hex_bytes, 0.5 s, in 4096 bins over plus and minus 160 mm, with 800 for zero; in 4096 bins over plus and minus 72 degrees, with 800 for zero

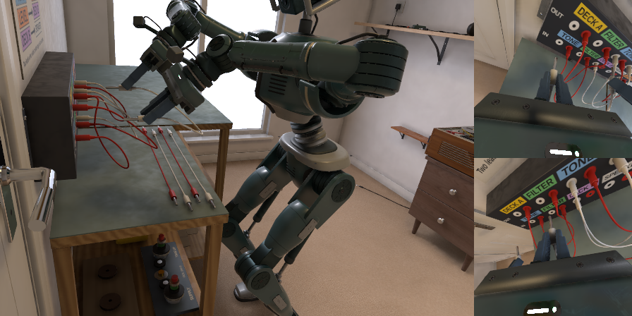R -245 202 822, -59 68 -43, -32 29 90, 12. L -167 235 705, -72 68 -12, -42 -30 86, 12. Base. Camera 448, 4 41 91, 99 -11 0

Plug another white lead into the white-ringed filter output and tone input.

88B746A458407FD7E1FF0866827C0E7C37F281DFF0800800800
